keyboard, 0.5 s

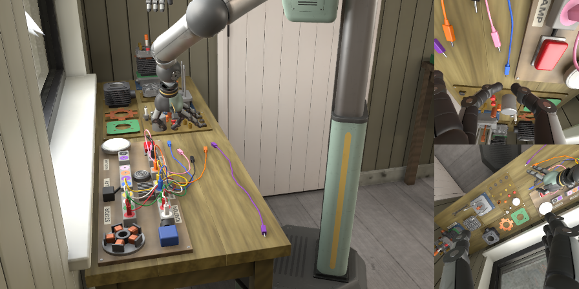R -188 232 1641, 0 100 0, -24 0 -97, 126, tips 0 -75 145, 23 74 147, 0 74 147, -23 74 147. L -169 607 1439, -8 94 33, -97 0 -24, 14, tips 0 17 145, 23 -103 129, 0 -15 147, -23 -102 129. Base. Camera 686, 0 43 90, 100 1 0

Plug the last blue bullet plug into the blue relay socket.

L> a1 f5 w4 q1
